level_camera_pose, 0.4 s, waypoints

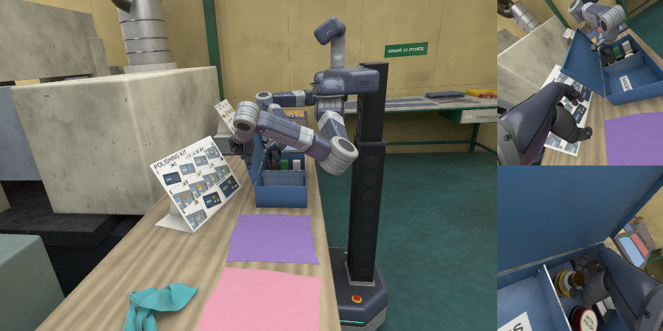R 88 513 1333, 0 100 -1, -44 1 90, 36, tips 16 21 125, 24 72 126, 6 71 126, -10 42 57, -22 41 52. L -32 337 949, -3 98 17, 19 18 -97, 55, tips 15 -12 124, 24 -82 125, 6 -82 125, -10 -40 66, -21 -40 60. Base. Camera 603, -3 35 94, 100 8 0
R522628583500600499456501590036t500500500i500500500m500500500r500500500l500500500 L492584487497598517519518403055t500500500i500500500m500500500r500500500l500500500 B500500500

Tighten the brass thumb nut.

R522628583500600500416501555042t500497500i500503499m501504500r500499506l501499505 Lt500501500m500501500
